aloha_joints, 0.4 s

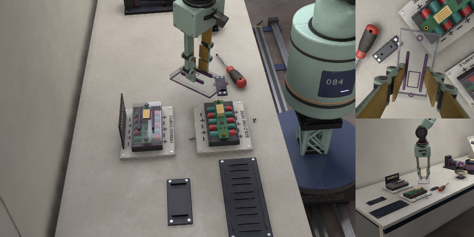R joints 57 21 124 -10 35 87, 314 -506 110, -9 -5 -100, 69 -73 -2, 43. Torso joints 39. Camera 1418 -556 933, -74 -1 -68, 4 100 -6
[1.003, 0.367, 2.167, -0.171, 0.619, 1.520, 0.24, 0.039]

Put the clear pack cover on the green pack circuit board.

[0.848, 0.414, 2.063, -0.150, 0.753, 2.110, 0.19, 0.039]
